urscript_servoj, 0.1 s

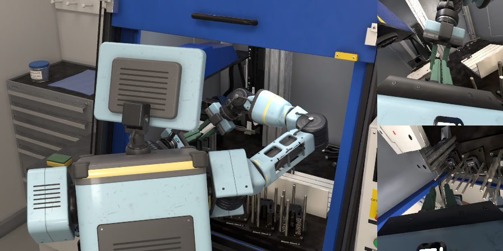R joints -31 115 61 104 -42 55 -110, 507 -242 249, 23 70 -68, -60 -45 -66, 22. L joints 63 -12 -51 110 7 -54 -22, 461 -219 273, 59 -80 1, -60 -45 -67, 2. Torso joints 446. Base. Camera -1259 38 1083, 91 -12 -41, -14 -99 -2
servoj([-0.5324, 2.0146, 1.0664, 1.8101, -0.7361, 0.9656, -1.9258]) # right
rq_move(203) # right
servoj([1.1023, -0.2150, -0.8836, 1.9183, 0.1225, -0.9366, -0.3784]) # left
rq_move(250) # left
set_torso([0.446])
set_base([0.000, 0.000, 0.0000])

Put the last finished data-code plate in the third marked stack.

servoj([-0.5169, 1.9990, 1.0685, 1.7952, -0.7271, 0.9988, -1.9308]) # right
servoj([1.1029, -0.2151, -0.8841, 1.9182, 0.1216, -0.9362, -0.3789]) # left
rq_move(255) # left
set_base([0.000, 0.000, 0.0001])
